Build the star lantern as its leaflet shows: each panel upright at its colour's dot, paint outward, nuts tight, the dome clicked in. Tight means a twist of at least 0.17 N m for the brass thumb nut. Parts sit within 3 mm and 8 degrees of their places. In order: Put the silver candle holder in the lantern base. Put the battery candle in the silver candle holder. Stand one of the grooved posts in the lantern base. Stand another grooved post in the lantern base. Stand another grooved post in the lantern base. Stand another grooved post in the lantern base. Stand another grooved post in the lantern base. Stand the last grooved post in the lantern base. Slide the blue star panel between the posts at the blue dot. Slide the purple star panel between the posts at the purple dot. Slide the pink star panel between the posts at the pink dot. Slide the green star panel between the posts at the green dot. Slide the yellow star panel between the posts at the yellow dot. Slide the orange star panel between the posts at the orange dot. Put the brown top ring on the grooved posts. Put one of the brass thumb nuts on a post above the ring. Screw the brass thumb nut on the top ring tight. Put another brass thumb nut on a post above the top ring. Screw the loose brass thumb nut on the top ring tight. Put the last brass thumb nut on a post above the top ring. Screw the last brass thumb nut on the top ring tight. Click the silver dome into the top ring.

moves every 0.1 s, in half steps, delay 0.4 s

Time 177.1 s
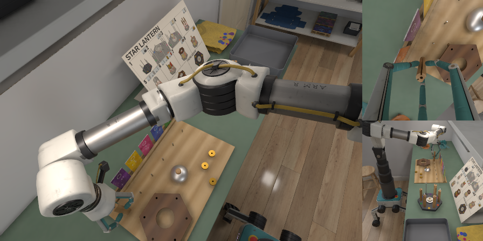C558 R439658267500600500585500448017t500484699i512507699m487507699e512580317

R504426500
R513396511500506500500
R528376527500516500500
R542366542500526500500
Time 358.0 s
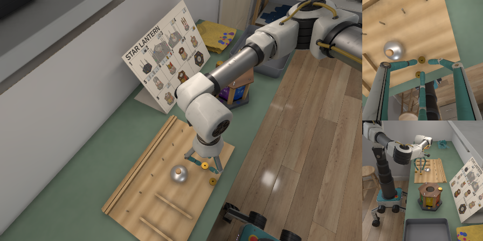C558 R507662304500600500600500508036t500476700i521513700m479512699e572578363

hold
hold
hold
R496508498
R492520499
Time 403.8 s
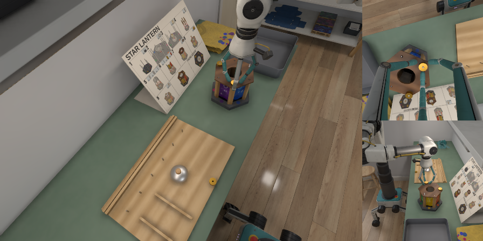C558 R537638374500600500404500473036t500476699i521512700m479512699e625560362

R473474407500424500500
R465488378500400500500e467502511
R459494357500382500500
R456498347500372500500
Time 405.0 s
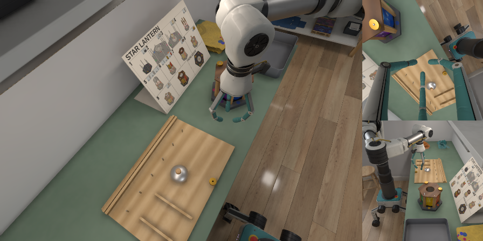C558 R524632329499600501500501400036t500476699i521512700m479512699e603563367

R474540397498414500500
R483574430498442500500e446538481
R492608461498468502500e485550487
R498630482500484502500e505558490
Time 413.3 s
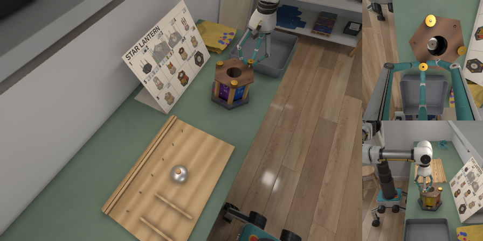C558 R555635396500600500450500587019t500485699i515509699m486509699e635556358

hold
R500500496500484500500
R500504496500468500500
R502508496500454500500
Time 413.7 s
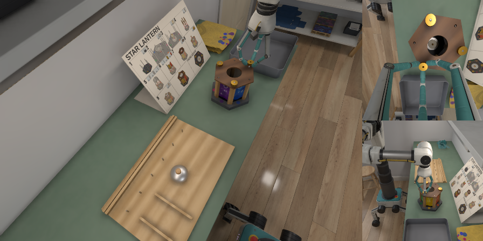C558 R555636397500600500450500587019t500485699i515509699m486509699e635556358

R502508496500460500500
R500504496500510500500
R500500496500570500500
R498498496500618500500
R498496496500640500500
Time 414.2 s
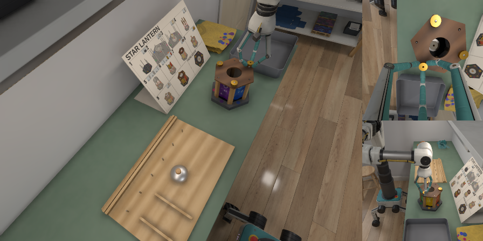C558 R555637397500600500439500579019t500485699i515509699m486509699e635556358

R498496496500646500500
R498496496500648500500
R498496496500646500500
R498496498502646500500
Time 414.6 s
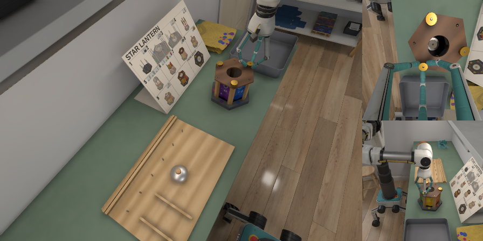C558 R555638396500600500458500591019t500485699i515509699m486509699e635557358

R498496498502646500500
R500496498500648500500
R500498498500648500500
R500498500500648500500
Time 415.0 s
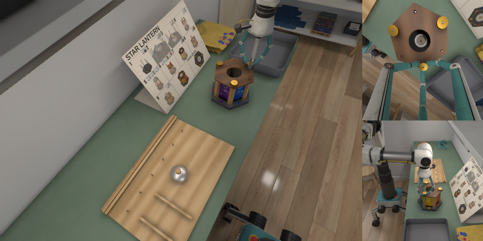C558 R555638396500600500539500592019t500485699i515509699m486509699e635557358

R500496500500648498500
R500496498500648498500
R502496498500648500500
R502498498500648500500
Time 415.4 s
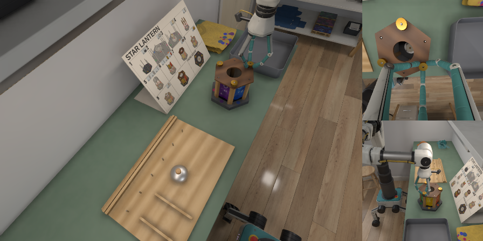C558 R554638397500600500594500534019t500485699i515509699m486509699e635557358

R502496498500648500500
R502496498500648498500
R502496498500646498500
R502496498500646498500
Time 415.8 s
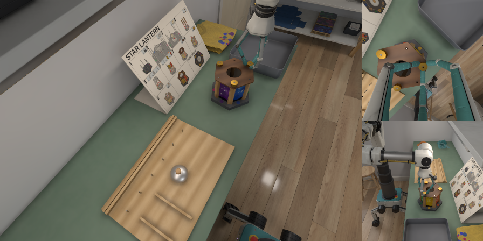C558 R554638397500600500589500454019t500485699i515509699m486509699e635557358

R504496496500648500500
R504498496500648500500t500509498m514491494
R504498496500648500500
R502498496500648498500
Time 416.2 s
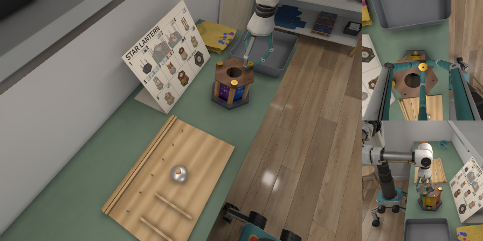C558 R554638397500600500525500403019t500485699i515509699m486508699e635557358

R502496496500648498500
R503496494500648498500
R503496494500648500500
R503496494502640500500
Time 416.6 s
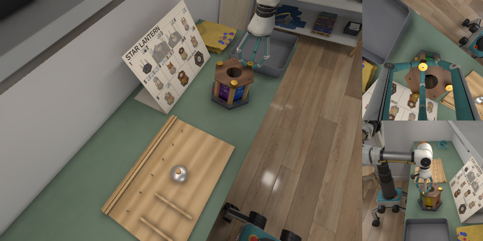C558 R555638397500600500446500416019t500485699i514509699m486508699e635557358

R503496494500600500500
R500496496500556500500
hold
hold
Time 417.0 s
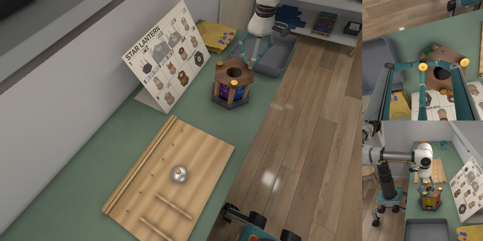C558 R555638397500600500401500484019t500485699i514509699m486508699e635556358

Rm514493494
hold
Rt500504499i493496498m507496498
R500498496500496500500t500499500i499500500m500499500
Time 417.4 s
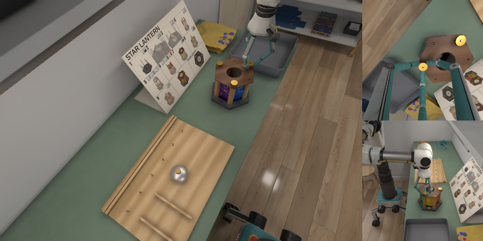C558 R555638397500600500404500527019t500485699i515509699m486508699e635556358

R500498496500492500500i501501500m499500500
R500498496500488500500t500499500m499500500
R500496498500462500500t500498500i502501500m499501500
R500496498502418500500t500497500i502501500m498501500
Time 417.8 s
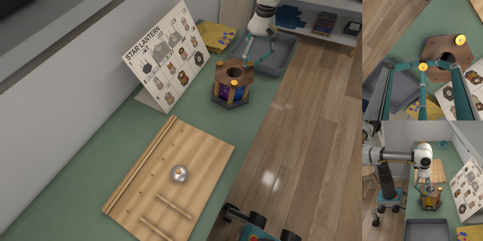C558 R555638397500600500404500528020t500485699i515509699m486509698e635556358

R500496498502378500500t500497500i503501500m497502500
R500496498500356502500t500497500i501500500m498501500
R498496498500348500500t500497500
R498496498500344500500
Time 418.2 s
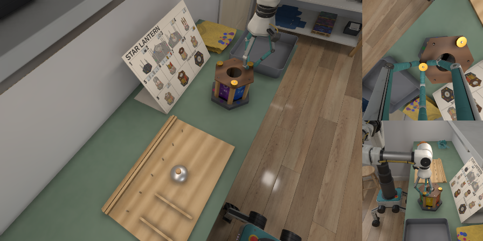C558 R555638397500600500402500521024t500483699i517510699m484509699e635556358

R498498496500342500500i501500500
R500498496500342500500
R500498496500344502500
R498496498500344502500
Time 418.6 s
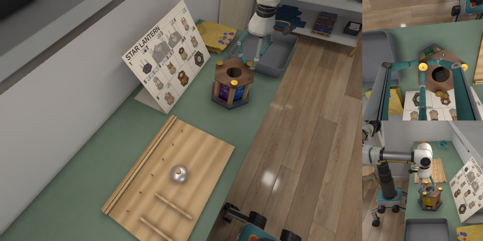C558 R555637397500600500413500450030t500479699i519511699m481511699e635556358

R498496498500344502500
R498496496500342500500
R500498496502342500500m499500500
R500496496502342500500
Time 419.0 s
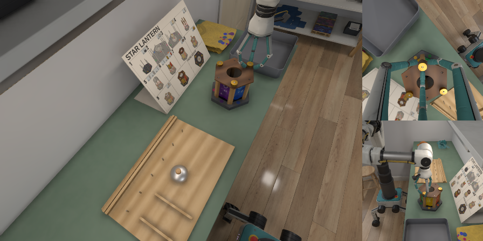C558 R555638397500600500483500401031t500478699i519511699m481511699e635557358

R500496496500344502500
R500496496500344500500
R500498496500344500500
R500498496500342500500
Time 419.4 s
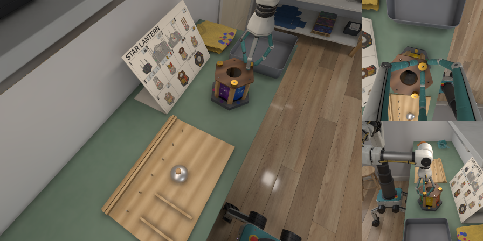C558 R554638397500600499566499425032t500478699i520511699m481511699e635557358

R503496494500342502500
R502496496500342502500
R502496496500344502500
R500498496500344500500
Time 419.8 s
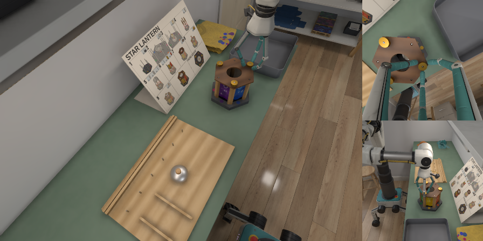C558 R554638397500600500600500503032t500478699i520511699m480511699e635557358

R500498496500344500500
R500498496500342500500
R502496498500342500500
R502496498500342500500
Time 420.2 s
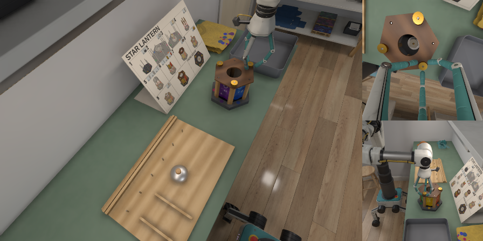C558 R555638397500600500561500579032t500478699i520511699m480511699e635556358

R502496498500370500500
R500498498500416500500
hold
hold
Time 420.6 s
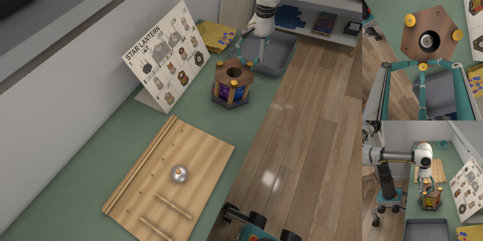C558 R555638396500600500478500597032t500478699i520511699m480511699e635556358

R500496496
hold
Rt500503500i498499500m502499500
R500496498500504500500t500505500i496498500m504498500
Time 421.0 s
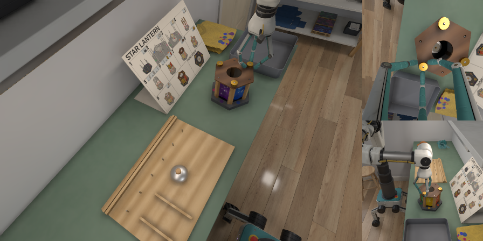C558 R555638397500600500428500570032t500478699i520511699m480511699e635556358

R500496498500506500500t500505500i496498500
R500496498500506502500t500505500i496498500m504498500
R500496498500514500500t500505500i499500500m504498500
R500498496500554500500t500501500m500501500
R500498496500600500500t500504498i494496497m504497498
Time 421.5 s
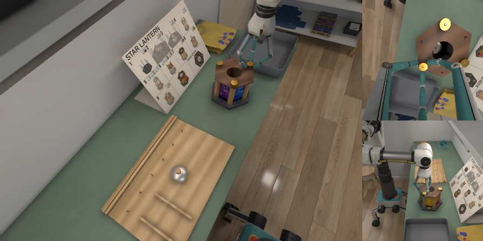C558 R555638397500600500427500569027t500481699i518510699m482510699e635556358

R498498496500636500500t500508497i488493496m509493496
R500498496500652500500i489495497
R500496496500656500500t500507498m508494497
R500496498500658500500t500508497i488495496m509493496
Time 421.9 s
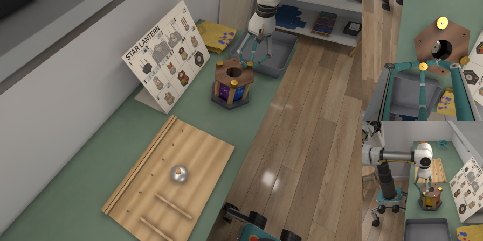C558 R555637397500600500435500576022t500484700i517510700m485509700e635556358

R500496498500658498500t500509497i486494495m511492496
R500496498500658498500t500510497i485493495m512492496
R500498498500658498500
R500498498502658498500
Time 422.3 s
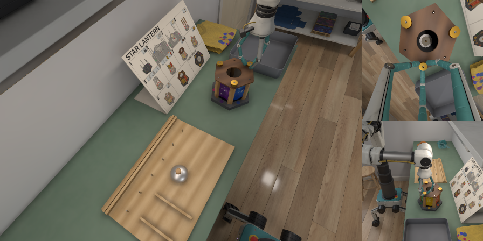C558 R555638396500600500508500600020t500485699i515508699m486509699e635556358

R500498498502658500500i486494495
R500496498500658500500
R502496498500658500500
R502496498500658500500
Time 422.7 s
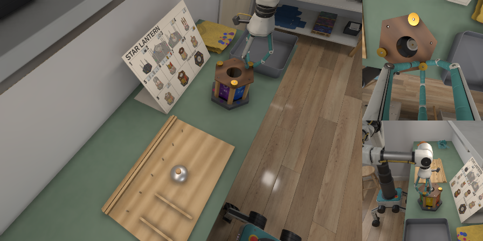C558 R554638397500600499582500557019t500485699i515508699m486508699e635557358

R502498498500658498500
R502498498500658498500
R502498498500658498500
R502498496500658500500
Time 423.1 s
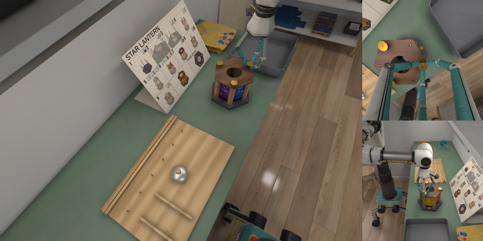C558 R554638397500600500596500472019t500485699i515508699m486508699e635557358

R502496496500658500500
R502496496500658500500
R502498496500658500500
R502498496500658498500
